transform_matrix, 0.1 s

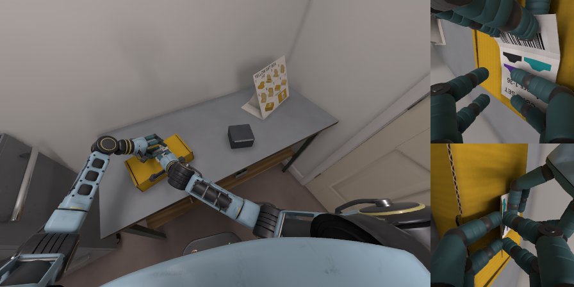R 498 133 98, 74 37 -56, 50 25 83, 0, tips 19 -6 130, 19 5 130, -19 5 131, -19 -6 130. L 570 157 94, 34 -67 -66, -30 59 -75, 24, tips 19 17 129, 19 -23 131, -19 -23 131, -19 18 129. Base. Head -12 53. Camera 124 -14 655, 59 -13 -80, -21 -98 0
right matrix: -0.450 0.501 0.740 0.498 0.893 0.253 0.372 0.133 -0.001 0.828 -0.561 0.098; gripper: 0.000; thumb: 0.019 -0.006 0.130; index: 0.019 0.005 0.130; middle: -0.019 0.005 0.131; ring: -0.019 -0.006 0.130
left matrix: -0.892 -0.297 0.341 0.570 -0.452 0.593 -0.667 0.157 -0.004 -0.749 -0.663 0.094; gripper: 0.024; thumb: 0.019 0.017 0.129; index: 0.019 -0.023 0.131; middle: -0.019 -0.023 0.131; ring: -0.019 0.018 0.129
base: 0.000 0.000 0.000
head: -0.214 0.927

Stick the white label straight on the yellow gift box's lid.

right matrix: -0.450 0.500 0.740 0.498 0.893 0.254 0.372 0.134 -0.002 0.828 -0.561 0.100; thumb: 0.019 0.007 0.123; index: 0.019 -0.014 0.119; middle: -0.019 -0.017 0.117; ring: -0.019 0.015 0.118
left matrix: -0.892 -0.299 0.340 0.569 -0.453 0.595 -0.664 0.156 -0.004 -0.746 -0.666 0.080; gripper: 0.031; thumb: 0.019 0.025 0.131; ring: -0.019 0.024 0.131
base: 0.000 0.000 -0.001
